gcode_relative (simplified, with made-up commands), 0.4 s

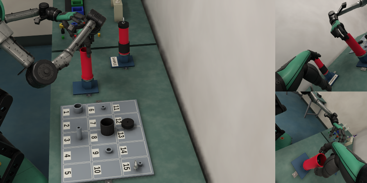R 451 -217 185, -1 -1 -100, 20 98 -1, 54, tips 14 12 124, 24 81 126, 7 81 126, -10 40 65, -21 39 60. L 571 -13 156, 27 -66 -70, -26 65 -71, 96, tips 15 12 123, 21 -106 124, 4 -106 125, -12 -107 122, -28 -104 102. Base. Camera -525 -1660 1184, 54 61 -58, 75 -67 0

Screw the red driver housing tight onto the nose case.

T1 G91 G1 X-0.6 Y-0.8 Z-0.3 A0.2 B-0.1 C10.3 S54.2
